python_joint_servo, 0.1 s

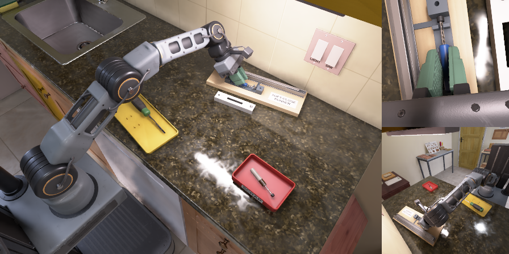R joints 6 53 47 -40 69 -97, 697 -180 45, 16 -62 -76, -97 -22 -2, 12. Torso joints 404. Base. Camera 91 -520 686, 42 42 -80, 67 -74 -3
arm.servo_j([0.103, 0.933, 0.813, -0.702, 1.211, -1.697])
arm.gripper.move(0.012)
torso.move(0.404)
base.move(0.000, 0.000, 0.000)

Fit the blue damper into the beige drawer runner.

arm.servo_j([0.103, 0.934, 0.814, -0.703, 1.209, -1.696])
arm.gripper.move(0.008)
